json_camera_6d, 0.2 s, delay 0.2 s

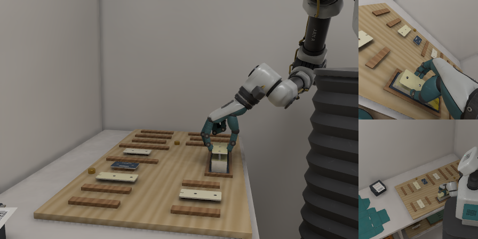R 116 77 942, -5 98 20, -99 -7 14, 36, tips 15 21 124, 24 72 126, 6 72 125, -10 43 56, -22 42 51. Base. Camera 341, 2 -98 -20
{"arm": {"position": [0.116, 0.077, 0.942], "rotation": [-0.149, 0.192, -0.970, -0.988, -0.074, 0.137], "gripper": 0.036, "thumb": [0.015, 0.021, 0.124], "index": [0.024, 0.072, 0.126], "middle": [0.006, 0.072, 0.125], "ring": [-0.010, 0.043, 0.056], "little": [-0.022, 0.042, 0.051]}, "base": [0.000, 0.000, 0.000]}

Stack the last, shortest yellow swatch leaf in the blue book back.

{"arm": {"position": [0.116, 0.082, 0.942], "rotation": [-0.149, 0.192, -0.970, -0.988, -0.074, 0.137], "gripper": 0.022, "thumb": [0.017, 0.043, 0.119], "index": [0.022, 0.058, 0.123], "middle": [0.006, 0.061, 0.121], "ring": [-0.010, 0.043, 0.056], "little": [-0.022, 0.042, 0.051]}, "base": [0.000, 0.000, 0.000]}
